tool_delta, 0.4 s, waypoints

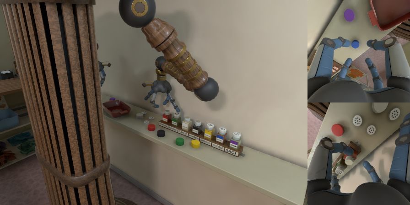R 50 548 1252, 0 100 -1, 69 1 72, 47, tips 0 -33 163, 141 0 162, 0 34 163, -142 0 162. L -444 496 1571, 0 100 0, 77 0 -64, 75, tips 0 47 179, 47 0 179, 0 -47 179, -47 0 179. Base. Camera 1531, 0 39 92, 100 -1 0

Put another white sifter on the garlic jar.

R577496548499501546501t500500500i505500495m500500500r495500496 L500500500t500500500i500500500m500500500r500500500 B500500500
